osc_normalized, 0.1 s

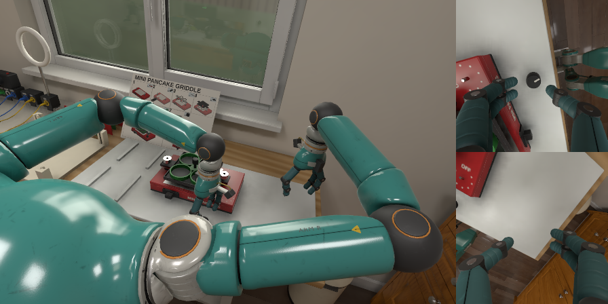R 439 -430 174, 1 0 -100, 56 -83 0, 59, tips 0 -39 146, 12 38 146, -12 37 147. L 353 -180 70, 0 0 -100, -95 32 0, 45, tips 0 31 145, 12 -31 146, -12 -31 147. Base. Camera -126 -317 636, 81 16 -56, 26 -96 11

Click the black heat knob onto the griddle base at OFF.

[0.000, 0.000, 0.000, 0.000, 0.000, 0.000, 0.05, 0.000, 0.000, 0.000, 0.000, 0.000, 0.000, 0.000, 0.000, 0.000, 0.000, 0.000, 0.000, 0.000, 0.000, 0.000, 0.28, 0.000, 0.000, 0.000, 0.000, 0.000, 0.000, 0.000, 0.000, 0.000, 0.000, 0.000, 0.000]
